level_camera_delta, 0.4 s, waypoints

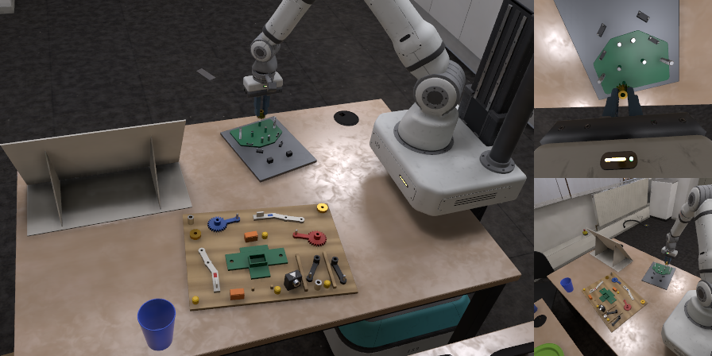R 46 1000 1403, 0 100 0, -93 0 -36, 15. Base. Camera 1076, 4 67 74, 100 -6 0

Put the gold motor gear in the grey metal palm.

R498516500500500500486 B500500500
